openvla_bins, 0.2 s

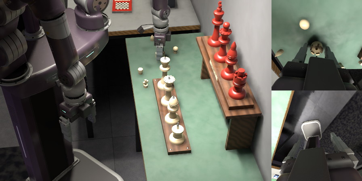R -177 117 1322, 2 75 66, -64 52 -57, 94. L 112 -171 1906, 2 75 66, -12 66 -74, 61. Base. Camera 1163, -2 -75 -66

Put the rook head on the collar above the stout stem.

128 128 128 128 128 128 255 128 132 131 128 128 128 165 128 128 128
